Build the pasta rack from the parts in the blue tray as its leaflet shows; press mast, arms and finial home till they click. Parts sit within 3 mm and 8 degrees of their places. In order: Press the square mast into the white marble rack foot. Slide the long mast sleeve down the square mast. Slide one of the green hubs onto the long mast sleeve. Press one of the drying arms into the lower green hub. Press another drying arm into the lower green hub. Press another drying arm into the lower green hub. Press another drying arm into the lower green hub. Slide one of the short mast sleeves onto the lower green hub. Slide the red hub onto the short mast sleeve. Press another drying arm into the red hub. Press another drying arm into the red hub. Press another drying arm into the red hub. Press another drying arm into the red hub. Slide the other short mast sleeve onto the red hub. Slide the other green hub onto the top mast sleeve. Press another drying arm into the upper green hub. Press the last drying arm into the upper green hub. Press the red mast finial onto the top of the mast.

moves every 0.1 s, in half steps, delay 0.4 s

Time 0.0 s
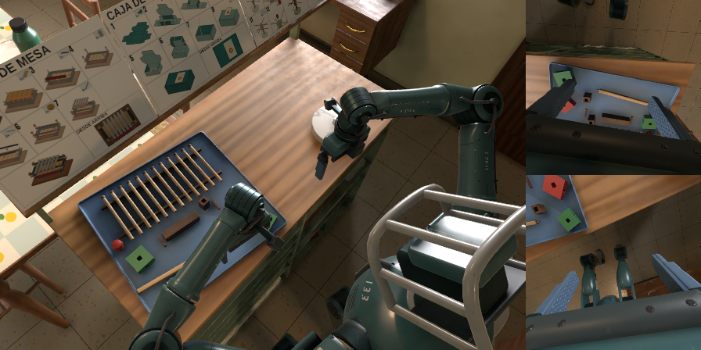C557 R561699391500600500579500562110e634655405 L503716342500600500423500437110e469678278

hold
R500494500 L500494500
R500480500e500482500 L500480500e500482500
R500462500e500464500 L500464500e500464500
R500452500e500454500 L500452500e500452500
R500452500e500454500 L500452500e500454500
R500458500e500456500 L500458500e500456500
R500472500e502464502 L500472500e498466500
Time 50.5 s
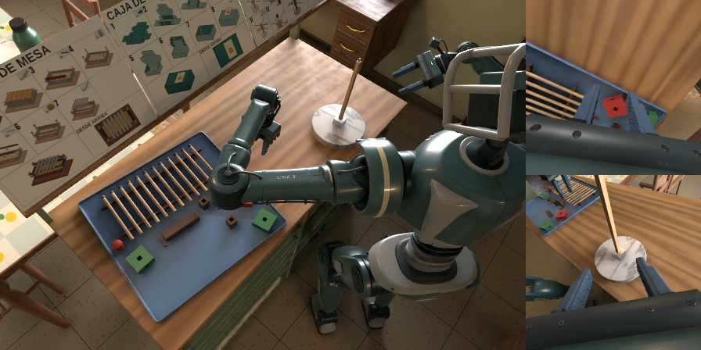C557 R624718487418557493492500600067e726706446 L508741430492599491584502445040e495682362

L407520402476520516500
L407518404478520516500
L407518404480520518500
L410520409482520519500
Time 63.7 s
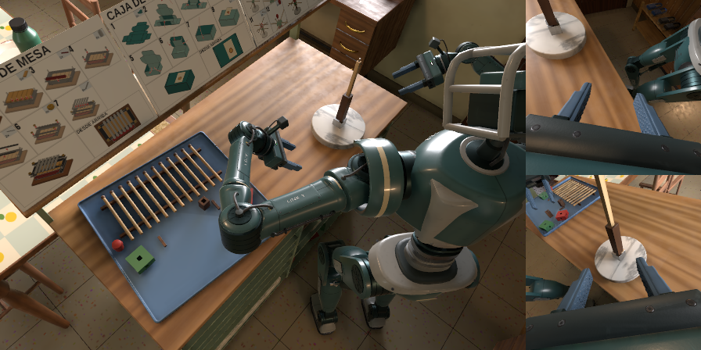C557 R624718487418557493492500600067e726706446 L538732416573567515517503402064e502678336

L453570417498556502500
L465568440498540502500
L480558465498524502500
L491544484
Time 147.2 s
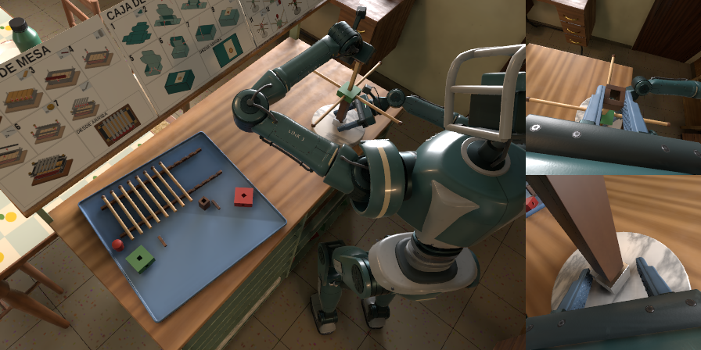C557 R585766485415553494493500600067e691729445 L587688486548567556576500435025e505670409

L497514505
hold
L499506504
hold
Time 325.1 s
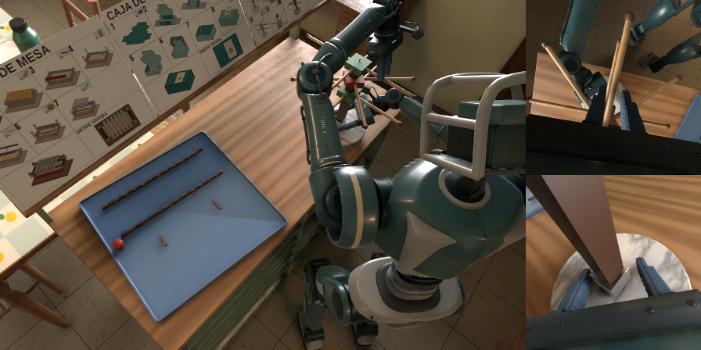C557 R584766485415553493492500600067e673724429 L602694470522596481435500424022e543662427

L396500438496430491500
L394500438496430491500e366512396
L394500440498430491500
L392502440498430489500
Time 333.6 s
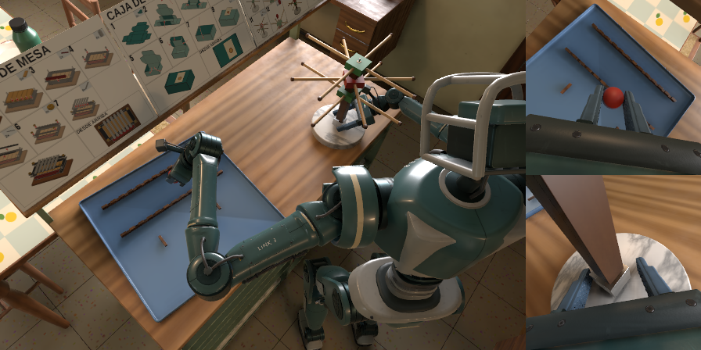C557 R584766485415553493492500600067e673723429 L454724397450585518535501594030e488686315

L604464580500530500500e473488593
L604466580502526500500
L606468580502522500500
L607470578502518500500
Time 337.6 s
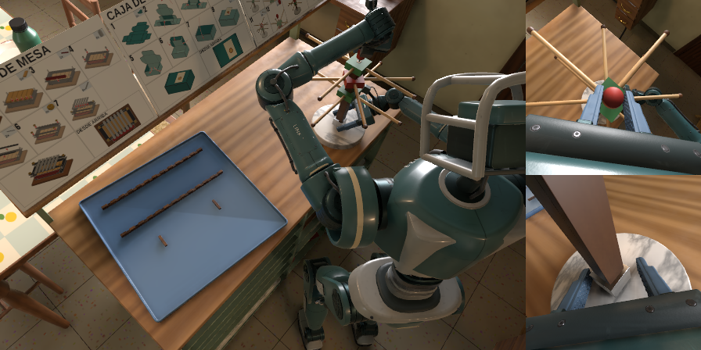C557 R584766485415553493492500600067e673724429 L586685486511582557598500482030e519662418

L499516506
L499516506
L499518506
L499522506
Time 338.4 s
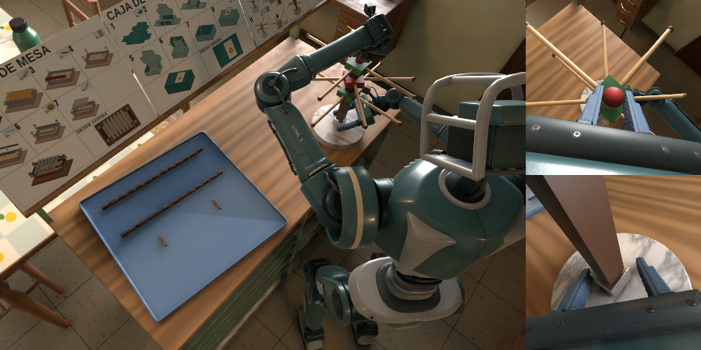C557 R584766485415553493492500600067e673724429 L586688486511581558598500482030e518664418

hold
hold
hold
L499514504498500500500
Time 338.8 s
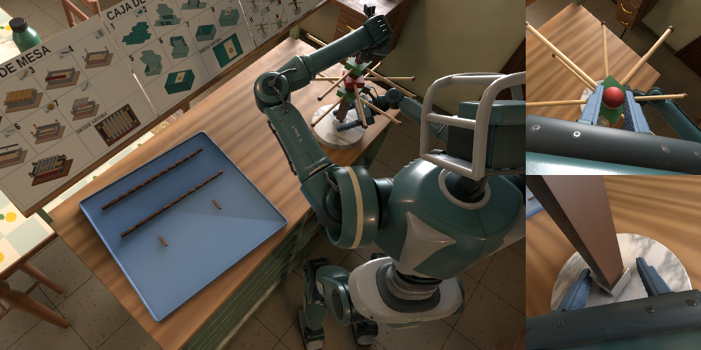C557 R584766485415552493492500600067e673724429 L585689486511581557598500482030e518664418

L499524504
L499526504
hold
L499514506
L499502506
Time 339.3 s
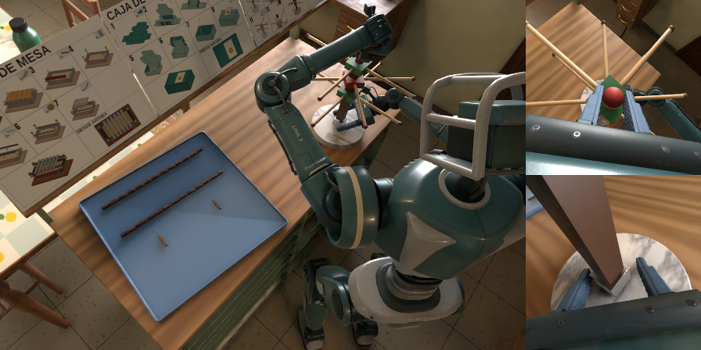C557 R584766485415553493492500600067e673724429 L585689486511581557598500482030e518664418

L499498506
hold
hold
L499500504500500500514
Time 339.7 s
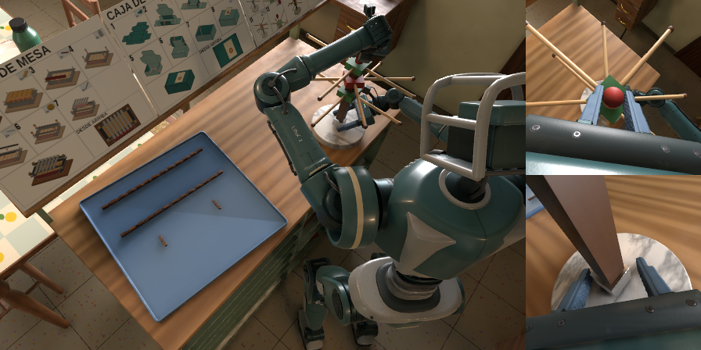C557 R584766485415553493492500600067e673724429 L585689486511581558598500482030e518664418

L499502504
L499508504
hold
hold
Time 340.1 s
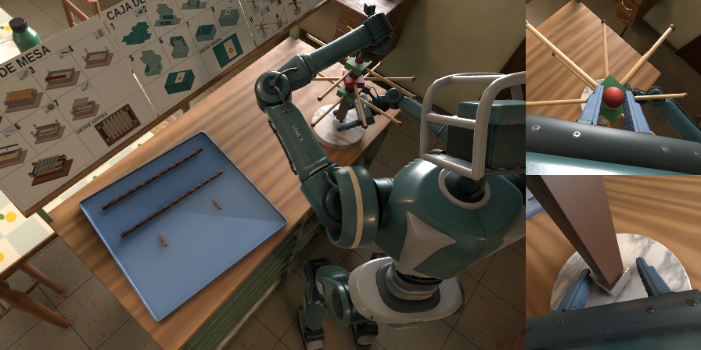C557 R584766485415552493492500600067e673724429 L585689486511582556598500482030e519664418

hold
hold
hold
L496490497
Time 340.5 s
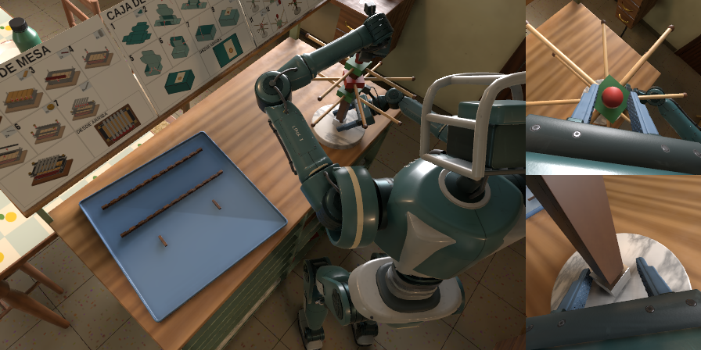C557 R584766485415553493492500600067e673724429 L586688486510582557598500482044e519664418

L493476484
L492468468496498501500
L492476458487496502484
L498508447475490503500
L502544437462484505500
L509578426448478506500
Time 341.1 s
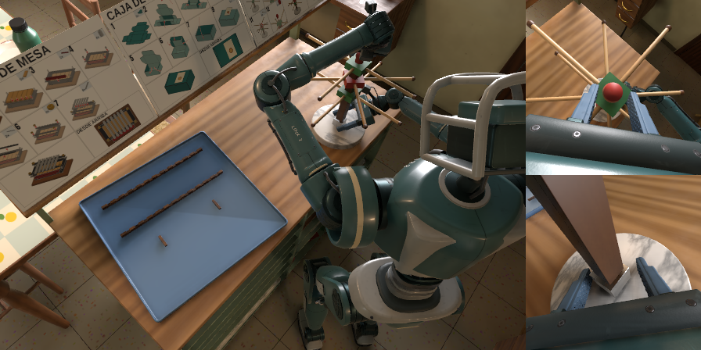C557 R584766485415553493492500600067e673724429 L585686484511582556598500482044e518663418

L510592418440476504500
L511588425442478503500
L509578436451480500500
L505562462469488500500
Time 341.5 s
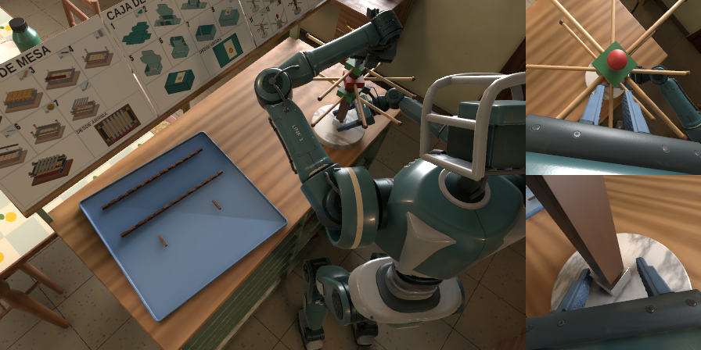C557 R584766485415553493492500600067e673724429 L585688470504592540600499490028e519660417

L503552484484494499500
L500544500
L499538504498500500472
L499524506
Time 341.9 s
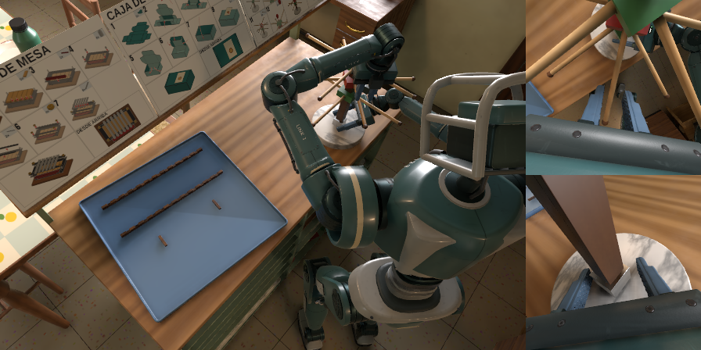C557 R584766485415553493492500600067e673724429 L588705454500600504600500506028e522666421

hold
hold
hold
hold
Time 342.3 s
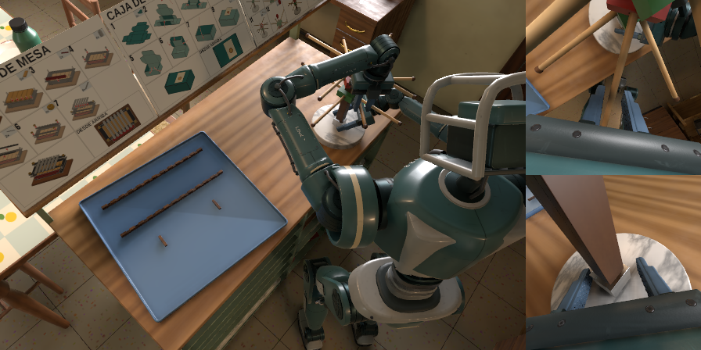C557 R584766485415553493492500600067e673724429 L588712453500600500600500507026e522671422

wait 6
L501502504498498500500
hold
L501502504500498500500
L499502506500500500517
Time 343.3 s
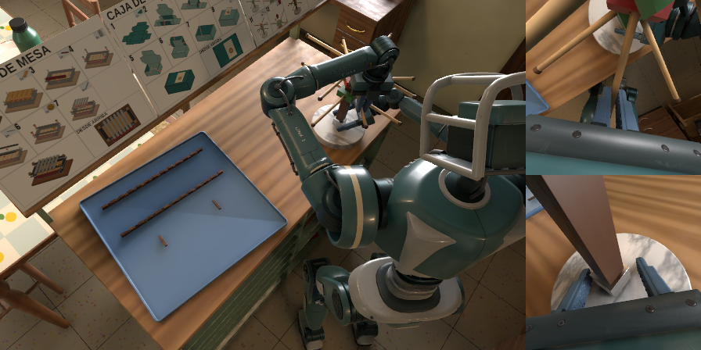C557 R584766485415553493492500600067e673724429 L588713453500600500600500507009e522672422

L499502506
hold
hold
hold
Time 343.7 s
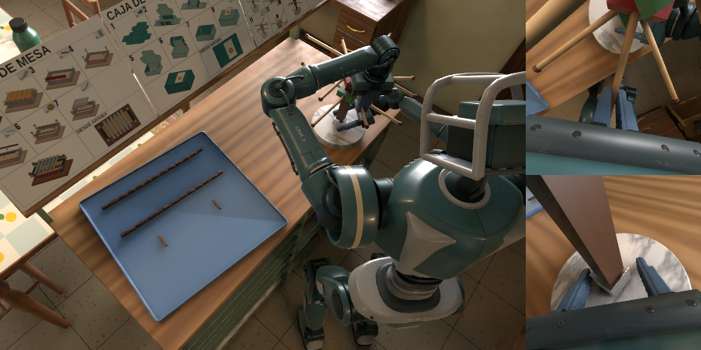C557 R584766485415553493492500600067e673724429 L588713453500600500600500508009e522672422

hold
R509540496 L497488504
R509524496 L493474503
R509506496 L481468494e486476489
R511488498 L464476478e462468474
R528482502501500494500 L441492460e437476459
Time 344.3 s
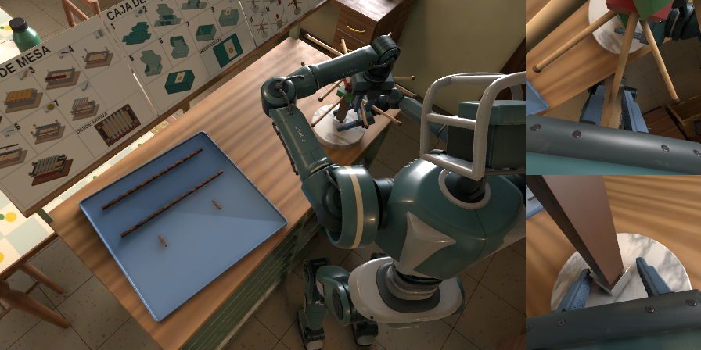C557 R584766485415553493492500600067e673724429 L588713453500600500600500508026e522671422

R550482504 L422508444e421496447
R582494508 L407520435e407512433
R602496510 L402524431
R616496511 L396526428
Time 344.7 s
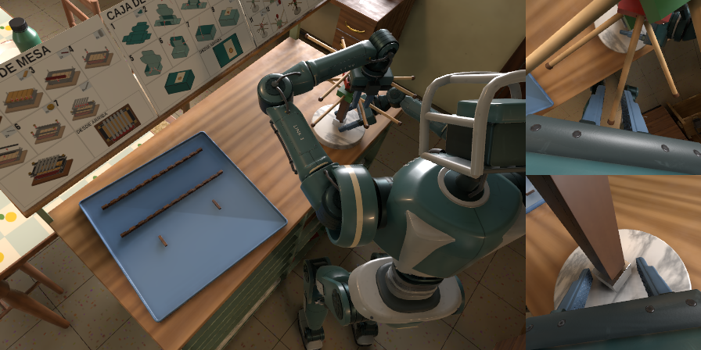C557 R586765484418556493492501600067e676723429 L584707451500600500600500508026e519667419

R616494509 L398524427
R618492509e565486482 L396524428
R616488509e560480483 L398524429
R618486509e554480484 L396524428
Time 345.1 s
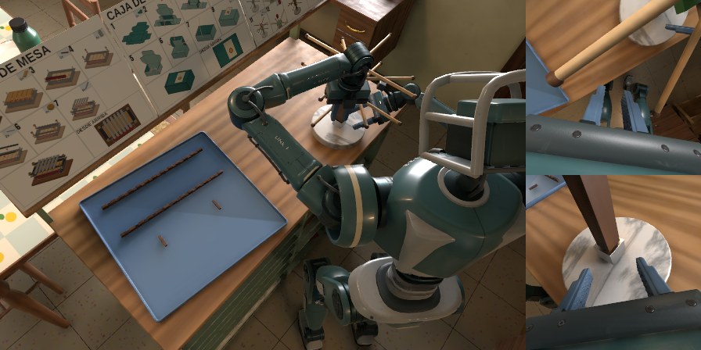C557 R601762486418558494492500600067e688722428 L566710438500600500600500508026e501668406

R614484511e546482485 L400524429
R610484510e542480486 L405522434
R598484509 L418520443
R574488507 L439514457
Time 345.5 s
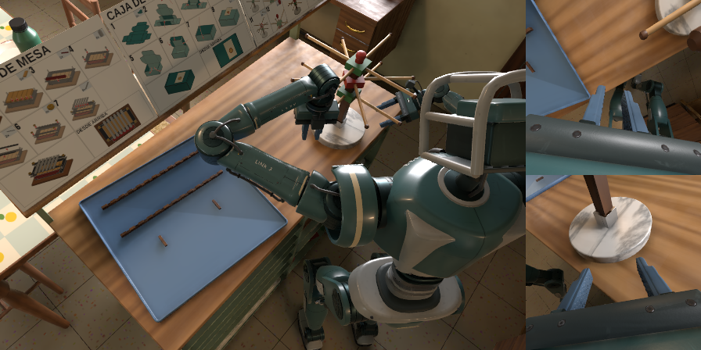C557 R626760488418558494492500600067e701720424 L545715423500600500600500508026e484674383

R550492506 L460510474
R524498503 L480504488
R508500502
hold
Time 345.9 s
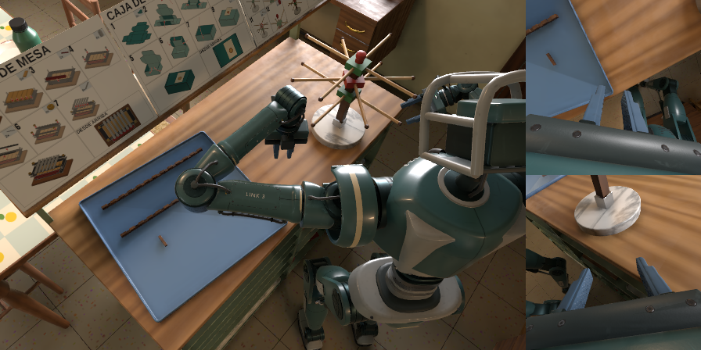C557 R646757489418557494492500600067e710716421 L528718411500600500600500508026e478679355

L500502500
hold
hold
L500500498
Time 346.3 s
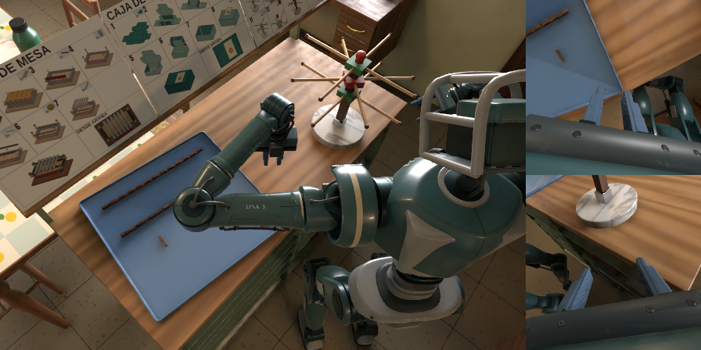C557 R655755490418557493492500600067e712714420 L521720406500600500600500508026e478680347

L501500496
L501498496
hold
L500500500
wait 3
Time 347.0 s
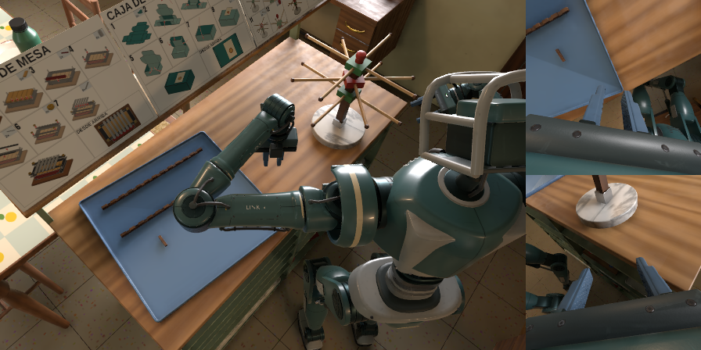C557 R655756490418558493492500600067e712714420 L521720405500600500600500508026e478680346

hold
hold
hold
hold
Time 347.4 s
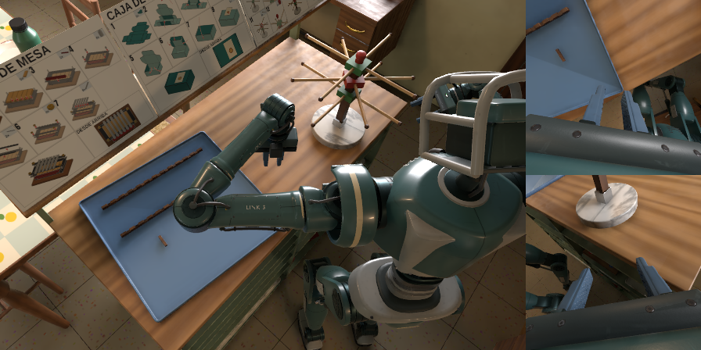C557 R655756490418558493492500600067e712714420 L521720405500600500600500508026e478680346

hold
hold
hold
hold
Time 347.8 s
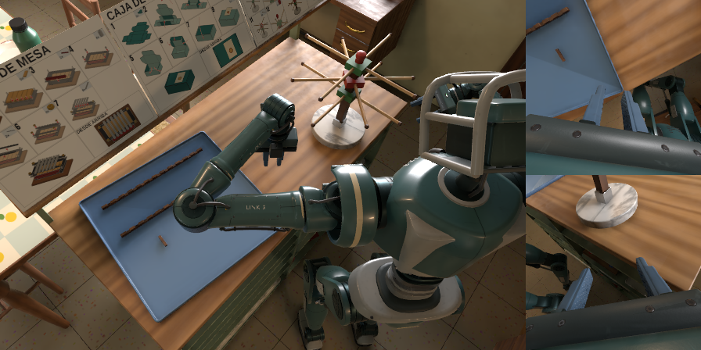C557 R655756490418558493492500600067e712714420 L521720405500600500600500508026e478680346

done
